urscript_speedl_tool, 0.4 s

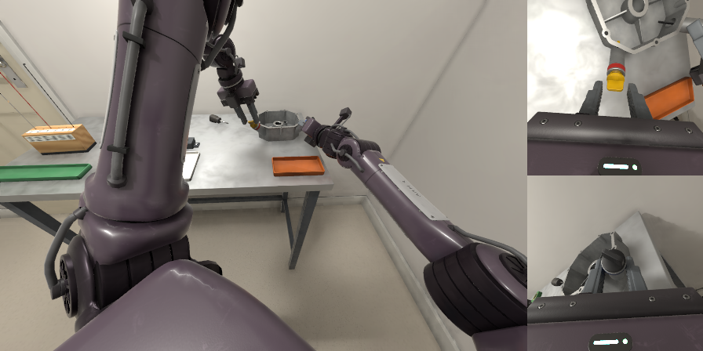R 154 322 608, -23 24 94, 80 59 5, 29. L -46 277 563, 32 94 14, 89 -25 -38, 36. Camera 387, 0 69 72, 100 0 0

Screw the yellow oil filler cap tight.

speedl(in_tool([0.000, 0.000, 0.000, 0.00, 0.00, 0.00]), a=5) # right
rq_move(253) # right
speedl(in_tool([-0.001, -0.001, 0.003, -0.02, 0.26, -0.06]), a=5) # left
rq_move(171) # left
